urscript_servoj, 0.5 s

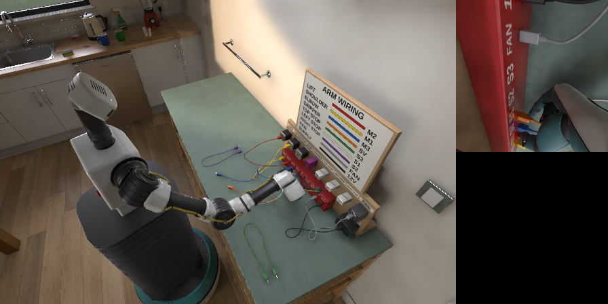R joints 38 23 64 54 -70 123, 672 -321 62, 74 66 -11, -3 -13 -99, 15, tips 15 26 124, 15 69 125, 6 43 74, -10 41 66, -21 39 59. Torso joints 350. Base. Camera -14 -742 1039, 40 57 -72, 78 -62 -6
servoj([0.6699, 0.3949, 1.1091, 0.9340, -1.2248, 2.1473])
rq_move(216)
set_thumb([0.015, 0.026, 0.124])
set_index([0.015, 0.069, 0.125])
set_middle([0.006, 0.043, 0.074])
set_ring([-0.010, 0.041, 0.066])
set_little([-0.021, 0.039, 0.059])
set_torso([0.350])
set_base([0.000, 0.000, 0.0000])

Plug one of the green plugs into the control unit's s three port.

servoj([0.5522, 0.5165, 1.4861, 0.9213, -1.3950, 2.1823])
rq_move(217)
set_thumb([0.015, 0.027, 0.124])
set_index([0.015, 0.068, 0.125])
set_middle([0.006, 0.043, 0.073])
set_little([-0.021, 0.038, 0.059])
set_base([0.000, 0.000, 0.0001])
